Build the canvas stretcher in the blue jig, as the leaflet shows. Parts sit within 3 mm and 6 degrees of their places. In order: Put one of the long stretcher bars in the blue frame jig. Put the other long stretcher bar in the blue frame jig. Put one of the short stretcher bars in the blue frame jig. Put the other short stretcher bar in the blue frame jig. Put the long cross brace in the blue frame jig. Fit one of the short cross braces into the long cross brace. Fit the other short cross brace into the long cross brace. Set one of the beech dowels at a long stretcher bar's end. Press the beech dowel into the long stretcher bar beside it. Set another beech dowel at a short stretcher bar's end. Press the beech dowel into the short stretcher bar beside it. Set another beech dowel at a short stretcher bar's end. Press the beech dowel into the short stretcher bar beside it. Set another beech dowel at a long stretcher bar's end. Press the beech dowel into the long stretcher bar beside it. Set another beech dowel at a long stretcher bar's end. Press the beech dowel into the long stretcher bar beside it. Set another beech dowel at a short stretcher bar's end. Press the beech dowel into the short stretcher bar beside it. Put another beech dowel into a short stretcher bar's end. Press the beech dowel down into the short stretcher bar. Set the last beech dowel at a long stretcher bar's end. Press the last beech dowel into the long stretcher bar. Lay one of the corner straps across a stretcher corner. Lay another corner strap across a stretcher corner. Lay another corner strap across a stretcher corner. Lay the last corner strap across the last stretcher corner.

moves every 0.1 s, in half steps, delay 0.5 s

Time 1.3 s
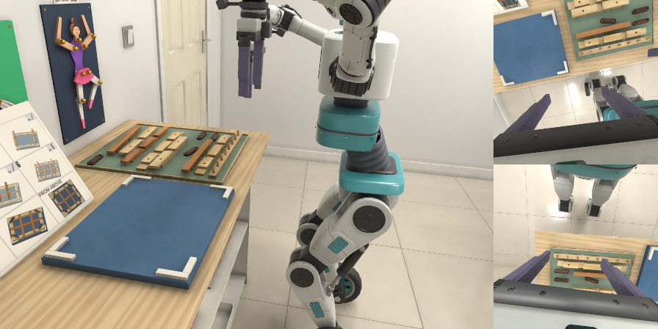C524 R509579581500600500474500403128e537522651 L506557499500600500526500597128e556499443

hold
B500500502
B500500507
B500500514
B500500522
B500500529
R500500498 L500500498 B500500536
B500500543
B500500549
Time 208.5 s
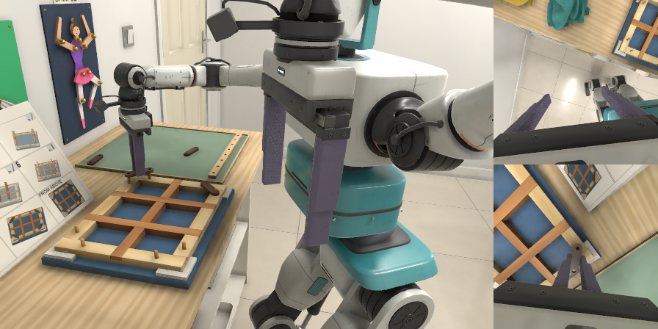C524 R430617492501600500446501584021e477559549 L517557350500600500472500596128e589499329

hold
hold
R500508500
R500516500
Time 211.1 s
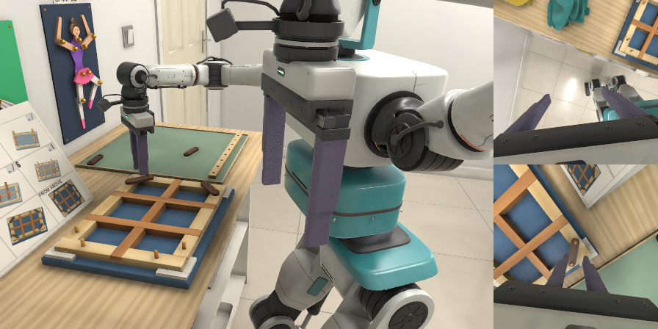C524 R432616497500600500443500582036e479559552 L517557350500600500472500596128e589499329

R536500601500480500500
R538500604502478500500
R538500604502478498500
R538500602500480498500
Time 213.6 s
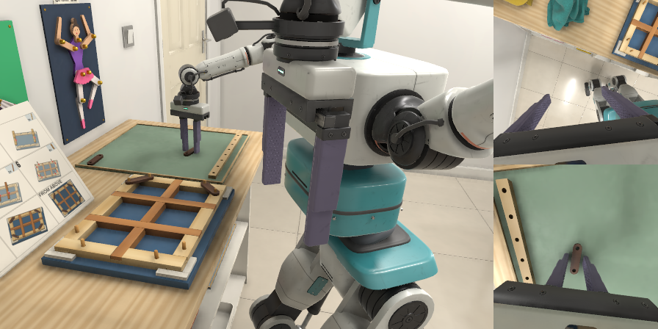C524 R456630565500600500409500542036e527541579 L517557350500600500472500596128e589499328

hold
hold
hold
hold
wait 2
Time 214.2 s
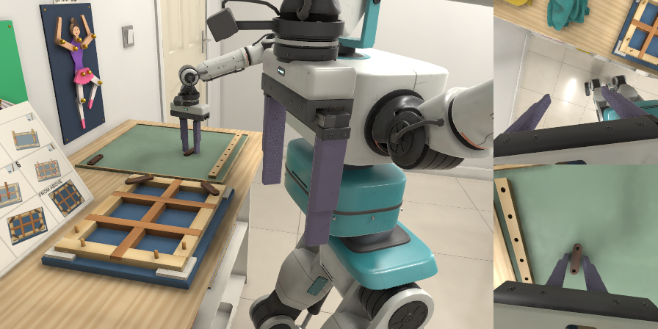C524 R456631566500600500409500542036e527541579 L517557350500600500472500596128e589499328

R500480498
R501458496
R502440478500504500500
R503434456500508500500
R504446428500510500500
R506466406500510500500
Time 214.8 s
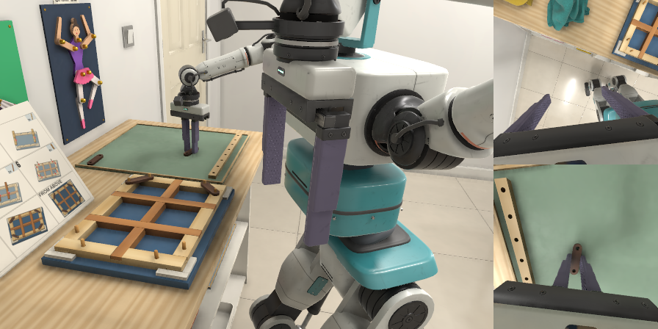C524 R456629565500600500409500542021e527541579 L517557350500600500472500596128e589499328

R508484394500510500500
R508496390498512500500
R508502390498512500500
R506502390498512500500
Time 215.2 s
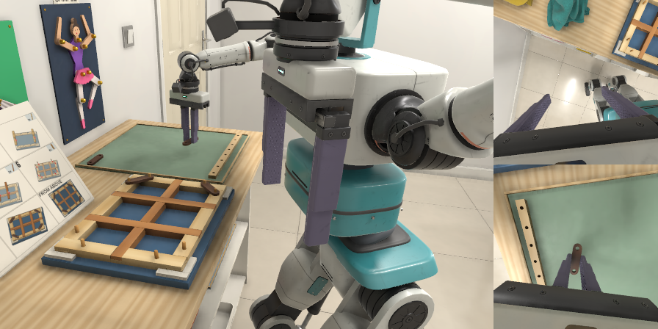C524 R457617559500600500411500546021e529540579 L517557350500600500472500596128e589499328

R506500390498512498500
R509500388498512500500
R509500388500512500500
R508500390500510500500
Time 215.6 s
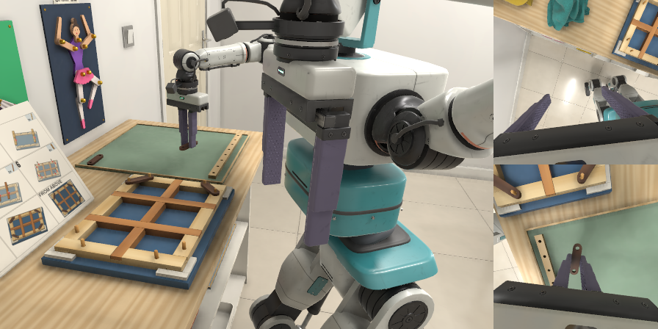C524 R458614535500600501415499553021e522543578 L517557350500600500472500596128e589499328

R506502390498510500500
R506500390498512500500e416526433
R508500390498512500500
R508500390500512500500
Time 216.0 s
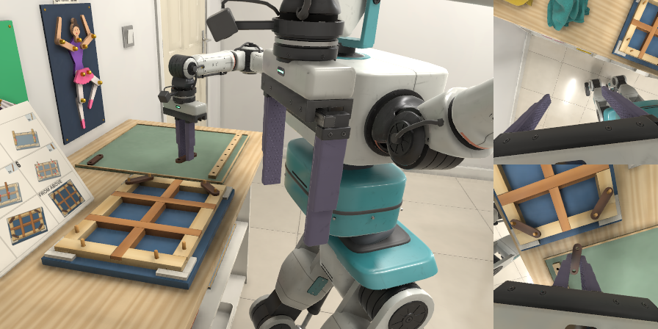C524 R460614511500600500420500560021e506549573 L517557350500600500472500596128e589499328

R508500390500512500500
R506500390498512502500
R507500388498510502500e448498400
R508500390498510500500e454480397
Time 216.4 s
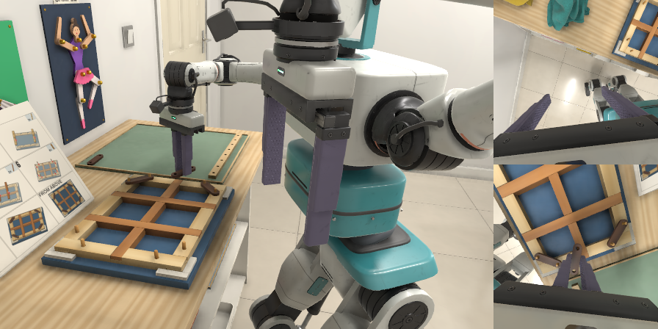C524 R462614486500600500425500567021e486557559 L517557350500600500472500596128e589499328

R508500390498512500500
R508500390498512500500
R508500390498510502500
R508500392498510502500
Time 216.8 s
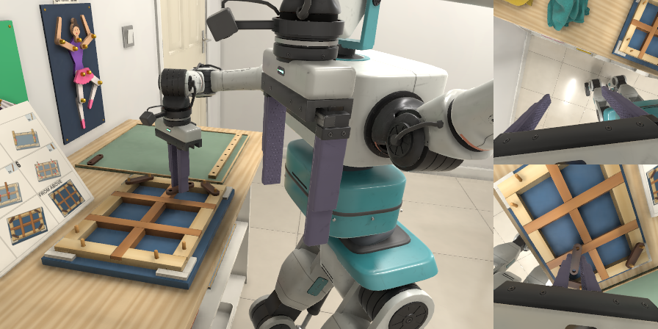C524 R464614462500600501432500573021e470562538 L517557350500600500472500596128e589499329

R507500400498510502500
R504502414498508500500
R503506436498506500500
R503510458498506502500
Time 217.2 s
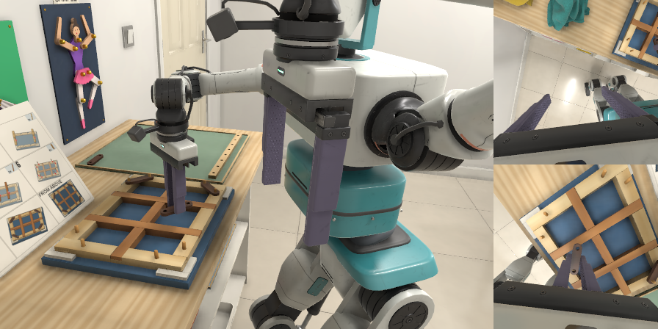C524 R465614438501600501438500579021e462560514 L517557350500600500472500596128e589499329

R502508478
R501504494500500500500
hold
hold
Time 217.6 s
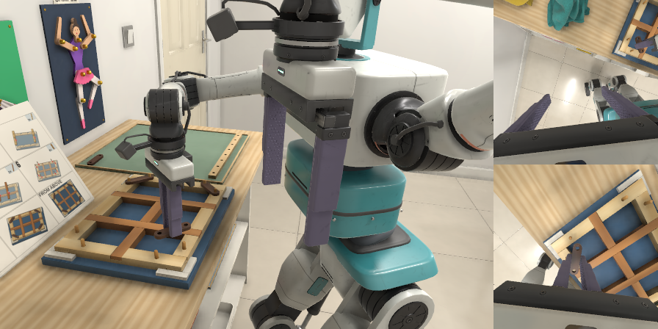C524 R467615417501600501444500583021e462559493 L517557350500600500472500596128e589499329

hold
R496504497500498500500
R493510493
R497510493500498500500
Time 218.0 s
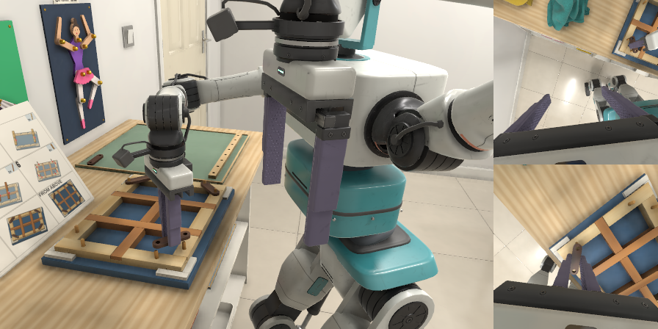C524 R467616413500600500445500584021e463559487 L517557350500600500472500596128e589499329

R498508498
R500510500
R500512500
hold
hold
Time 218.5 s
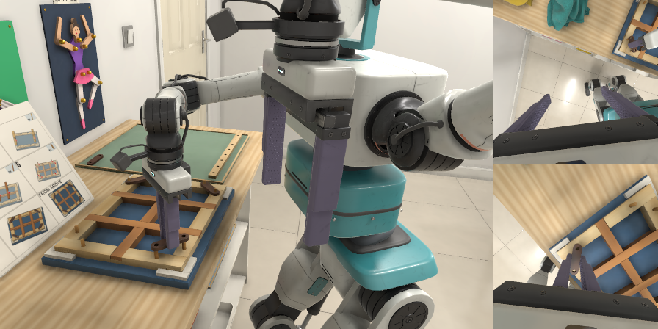C524 R467617412500600500444500583021e463560487 L517557350500600500472500596128e589499329

hold
R500508500
R500518500
R500518500
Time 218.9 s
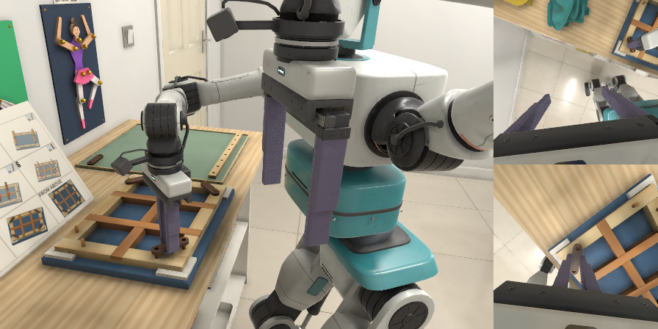C524 R467619412500600500444500583021e463561487 L517557350500600500472500596128e589499329

R500512500
hold
hold
R500500500
hold
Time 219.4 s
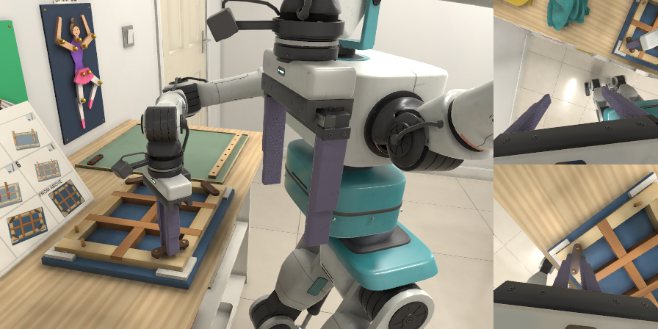C524 R467621412500600500444500583021e463562487 L517557350500600500472500596128e589499329

hold
hold
R500500500500500500515
hold
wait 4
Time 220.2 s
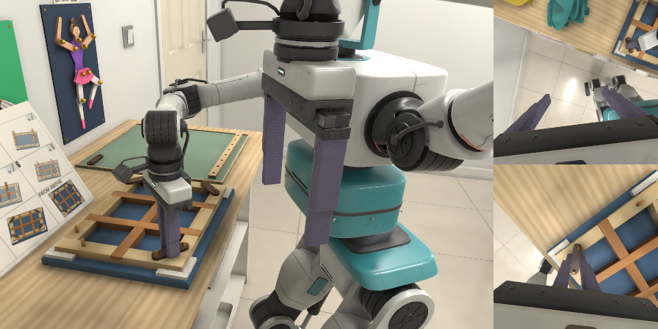C524 R467622412500600500444500583021e463562487 L517557350500600500472500596128e589499329

R500484500
R497464506
R493450527
R487450553
R481466580e488472575
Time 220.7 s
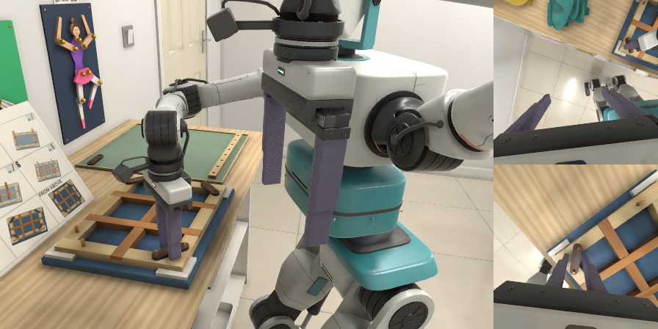C524 R467622412500600500444500583036e463562487 L517557350500600500472500596128e589499329

R476488595e492474596
R478498594e500486597
R482500584
R486500562
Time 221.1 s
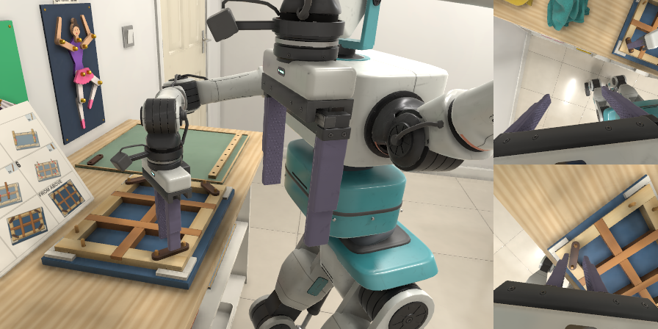C524 R466614416500600500444500583036e462558492 L517557350500600500472500596128e589499328

R489500543
R494502521
R499500506
R500500500
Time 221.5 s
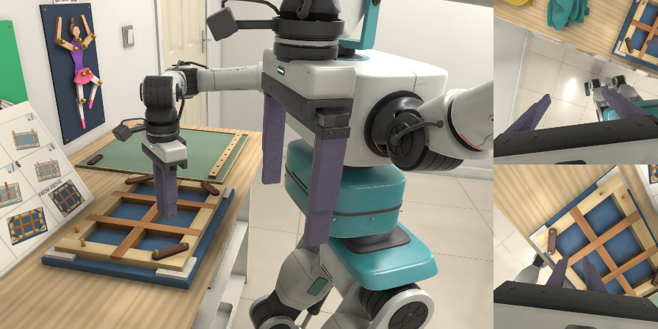C524 R461611436500600500444500583036e461555513 L517557350500600500472500596128e589499328

hold
B500500501
B503500510
B507500526
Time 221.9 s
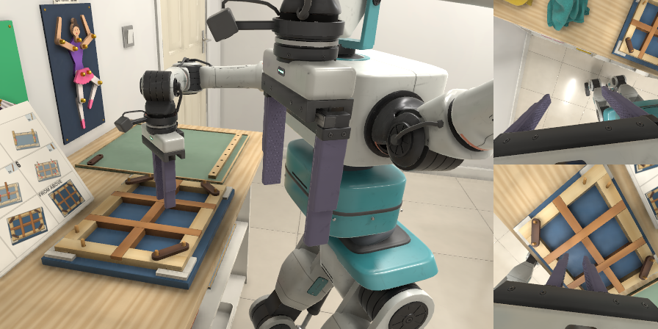C524 R459611443500600500444500583036e462555518 L517557350500600500472500596128e589499328

B511500543
L500502498 B514501556
R500500498 L502500498 B516501561
B516501559
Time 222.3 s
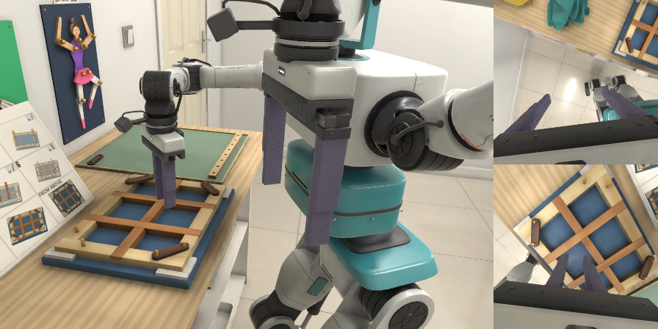C524 R459611443500600500444500583036e462555518 L517557350500600500472500596128e589499329

B513501550
B509500536
B505500518
hold
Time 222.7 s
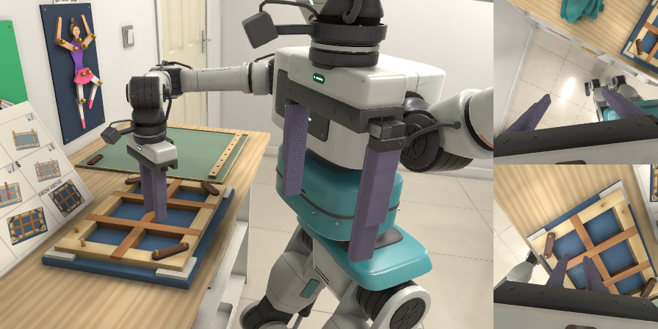C524 R456611426500600500433500574036e451555504 L527557342500600500459500591128e599499331

R499500504 L498500502
hold
R500500500
hold
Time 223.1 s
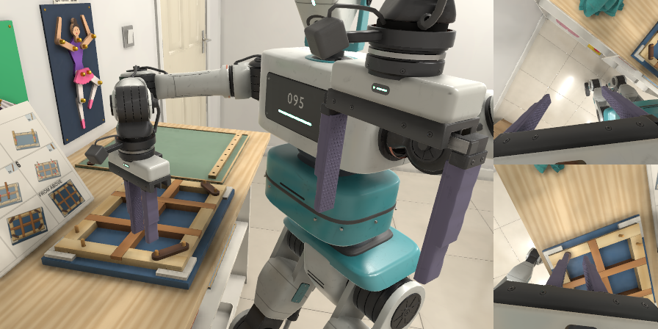C524 R455611409500600501423500564036e438555483 L537557335500600500447500585128e611499335

hold
hold
R497500518
R495502540500498500500
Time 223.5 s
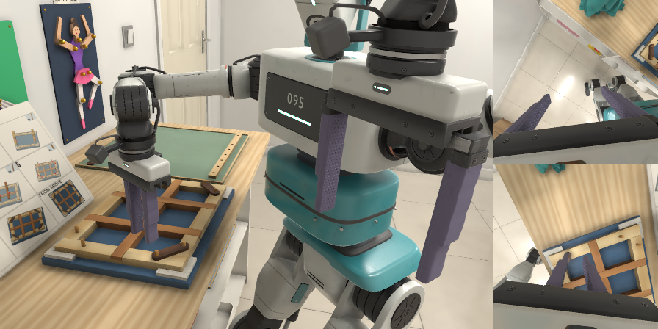C524 R455611410500600500423500564036e437555482 L537557336500600500447500585128e611499335

R493504564500494500500
R492504582500492500500
R492504594500492500500
R495502601500492500500
R497504605502490500500
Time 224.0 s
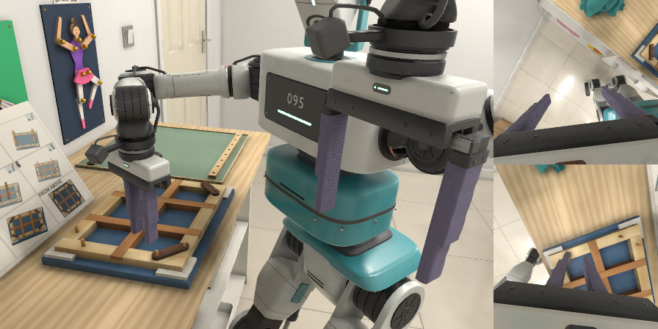C524 R454611411500600500423500564036e437555483 L537557335500600500447500585128e611499335

R497504605502490498500
R497504605502490498500
R499504605502490500500
R497502605500492500500
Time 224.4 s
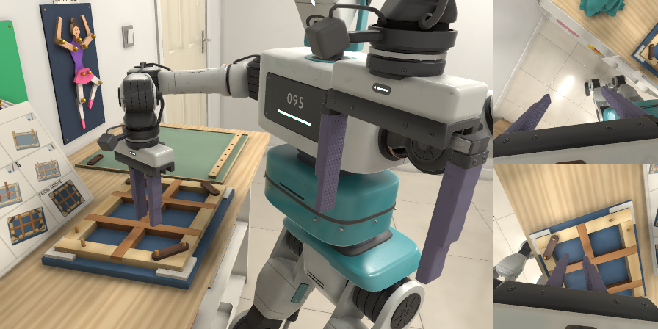C524 R453612431500600499420500560036e440555507 L537557335500600500447500585128e611499335

R495502605500492498500
R493502604502490498500
R489502604502490500500
R485502605502492500500
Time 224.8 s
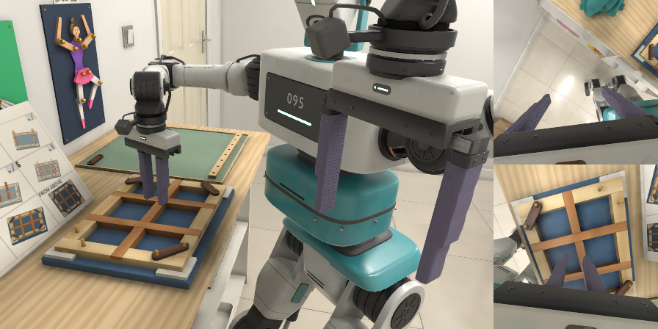C524 R452613454500600500415500553036e451553532 L537557335500600500447500585128e611499335

R481502604502492500500e598474555
R475502601502490500500e588482541
R467502600500490500500e575486527
R460502597500490500500e554488515
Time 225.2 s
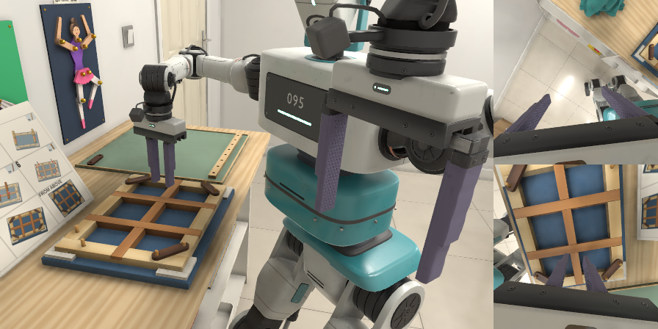C524 R451614474500600499412501548036e465549548 L537557335500600500447500585128e611499335

R452502593502490500500e537490510
R441500586502490500500e513500504
R434500580502490500500
R423500570502490500500
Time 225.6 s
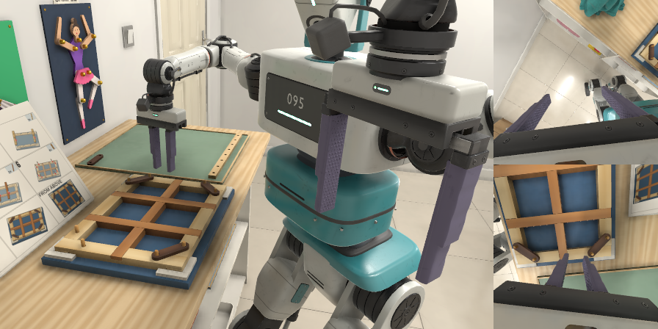C524 R446614499500600500409500541036e491542562 L537557335500600500447500585128e611499335

R417500563502490500500
R410500554502490502500
R405500545502492502500
R401500536502492502500
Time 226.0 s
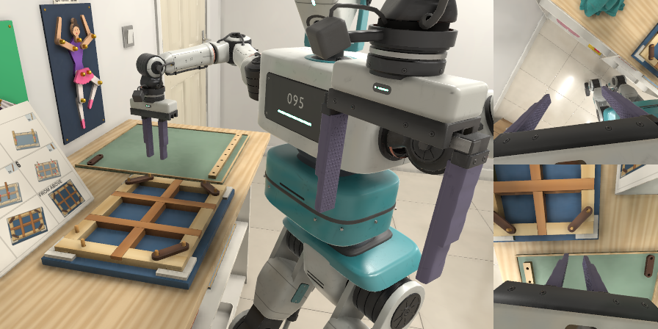C524 R436614517500600499406501535036e495541563 L537557335500600500447500585128e611499335

R398500528502490500500
R395502523502490500500
R396506517502490502500
R409520509502490502500
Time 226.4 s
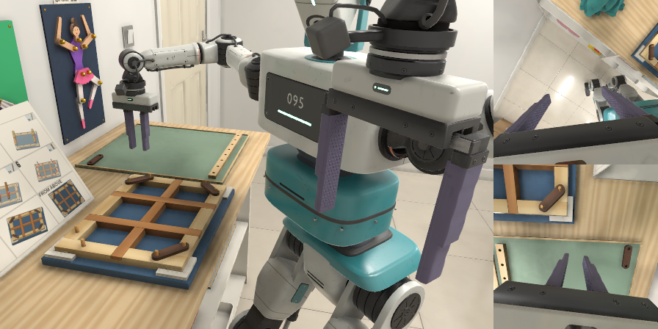C524 R418614531501600499404501528036e487542561 L537557335500600500447500585128e611499335

R428534504502492502500
R453540500502494502500
R476536498
R490520498502498502500
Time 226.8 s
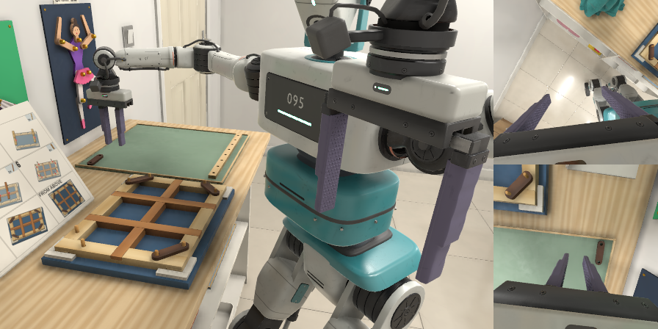C524 R397614539501600499402501522036e470547552 L537557335500600500447500585128e611499335

hold
hold
hold
hold
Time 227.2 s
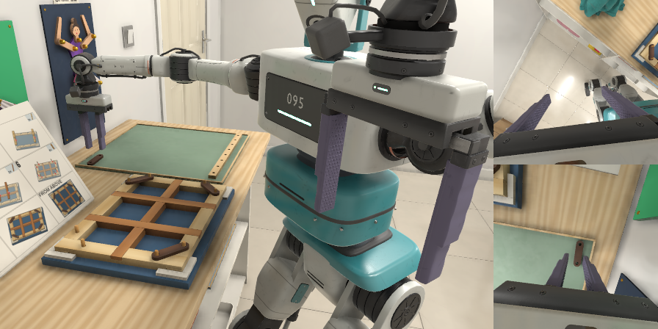C524 R381621541501600499401501516036e456552539 L537557335500600500447500585128e611499335

R500518498
R500534500
R498534500
R500524500
